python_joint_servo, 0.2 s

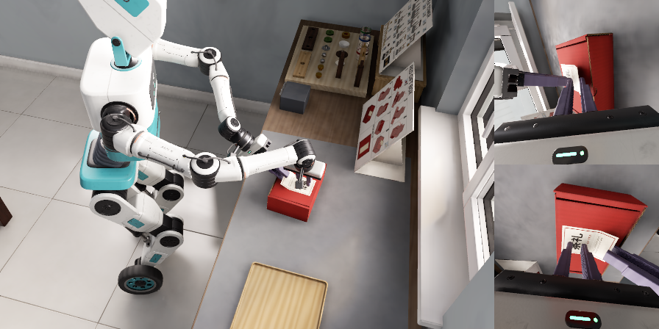R joints 85 35 -82 48 -80 77 -51, 656 -264 93, 17 33 -93, -89 45 0, 20. L joints 86 -14 -106 69 -146 53 -7, 584 -237 101, 72 -39 -57, -51 27 -82, 14. Torso joints 287. Base. Camera 346 -1272 1298, 7 67 -74, 100 -9 2
right.servo_j([1.477, 0.603, -1.427, 0.844, -1.391, 1.339, -0.898])
right.gripper.move(0.020)
left.servo_j([1.504, -0.238, -1.843, 1.213, -2.540, 0.924, -0.128])
left.gripper.move(0.014)
torso.move(0.287)
base.move(0.000, 0.000, 0.000)

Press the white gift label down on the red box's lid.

right.servo_j([1.472, 0.599, -1.428, 0.836, -1.391, 1.337, -0.903])
left.servo_j([1.509, -0.236, -1.842, 1.220, -2.537, 0.931, -0.129])
